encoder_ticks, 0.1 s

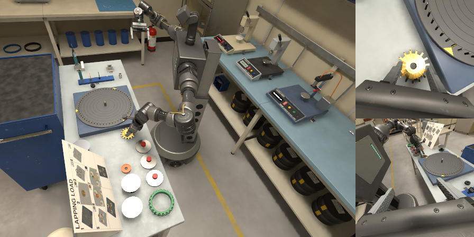R joints 73 61 -36 125 -64 44 -100, 390 -197 329, -12 87 -48, 99 16 4, 110. L joints -46 96 28 127 -47 -17 -73, 424 458 38, 44 -13 -89, -28 -96 0, 62. Torso joints 723. Base. Camera 306 1244 1093, -15 -65 -75, -99 6 14
2883,2747,1643,3472,1320,2551,906,110,1529,3136,2362,3491,1514,1854,1218,62,723,0,0,2048

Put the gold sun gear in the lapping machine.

2883,2746,1642,3471,1319,2551,906,110,1556,3141,2372,3490,1482,1875,1236,62,723,0,0,2048
